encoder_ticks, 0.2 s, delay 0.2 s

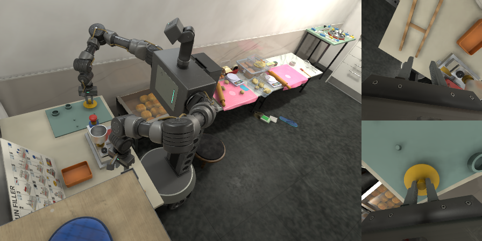R joints 96 57 -121 109 -64 -5 69, 447 -413 39, 0 0 -100, 94 -33 0, 20. L joints 122 31 -127 115 -62 17 -166, 488 253 202, 0 0 -100, 43 -90 0, 41. Torso joints 735. Base. Camera 684 779 1118, -48 -52 -71, -83 53 17
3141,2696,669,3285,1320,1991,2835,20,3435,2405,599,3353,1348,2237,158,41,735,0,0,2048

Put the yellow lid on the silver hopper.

3219,2716,700,3330,1237,2043,2865,1,3435,2406,599,3353,1348,2237,158,41,735,0,0,2048
